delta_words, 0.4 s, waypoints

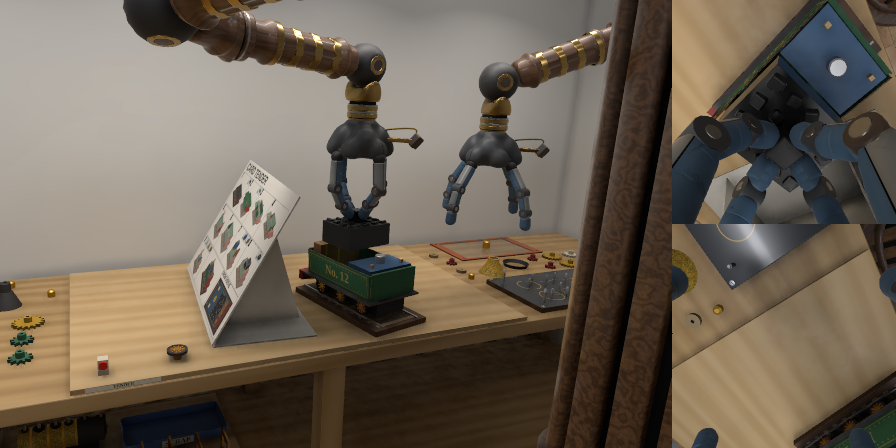R 344 281 1255, 0 100 0, -80 0 -61, 195, tips 0 -107 179, 107 0 179, 0 107 179, -107 0 179. L 55 262 1144, 0 100 0, 61 0 -79, 20, tips 0 20 178, 20 1 179, 0 -20 179, -20 1 179. Base. Camera 479, 1 25 97, 100 -5 0

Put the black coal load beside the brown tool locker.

R right 0 close 1t500500500i500500500m500500500r500500500 L left 1 down 26 tipaway 0 close 15t500489494i482500490m500518490r518500490
